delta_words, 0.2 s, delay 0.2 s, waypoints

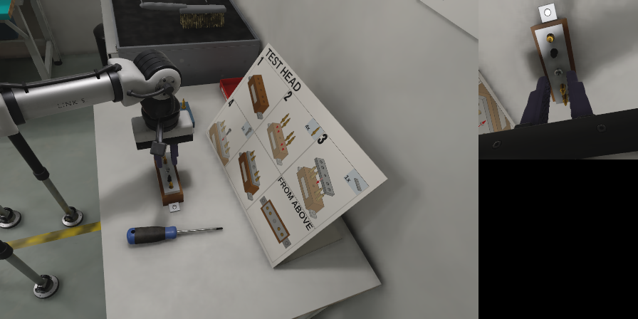R -96 527 415, 1 100 -1, -94 1 -33, 22. Camera 617, 10 77 63, 99 -13 0

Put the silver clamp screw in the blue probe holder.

R down 24 tipaway 0
